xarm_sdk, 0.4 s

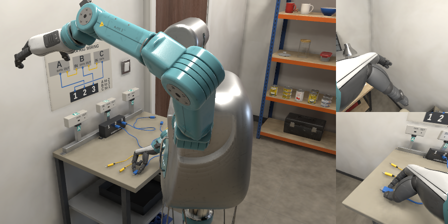R 290 -228 15, 26 46 -85, 87 -49 0, 5, tips 16 31 125, 16 58 126, 7 44 74. L 450 221 649, 41 -65 -64, -85 -52 -1, 96, tips 15 12 123, 21 -106 124, 4 -106 125. Base. Camera 56 1023 860, 7 -92 -39, -100 -8 2
right.set_servo_cartesian([290.0, -228.5, 14.6, 179.7, -32.2, 60.9])
right.set_gripper_position(48)
right.move_thumb(16.4, 30.6, 124.9)
right.move_index(15.8, 58.2, 125.9)
right.move_middle(6.5, 43.9, 74.2)
left.set_servo_cartesian([449.6, 220.8, 649.4, -178.9, -50.2, -59.4])
left.set_gripper_position(850)
left.move_thumb(15.1, 11.9, 123.1)
left.move_index(21.2, -105.6, 124.3)
left.move_middle(4.1, -106.2, 125.3)
base.move(0.0, 0.0, 0.0)

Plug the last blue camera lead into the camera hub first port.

right.set_servo_cartesian([289.9, -229.0, 12.7, 179.6, -32.1, 60.9])
right.set_gripper_position(0)
right.move_thumb(18.7, 64.3, 109.5)
right.move_index(21.9, 27.5, 109.4)
right.move_middle(6.5, 44.0, 68.7)
left.set_servo_cartesian([450.0, 220.6, 649.3, -178.9, -50.2, -59.4])
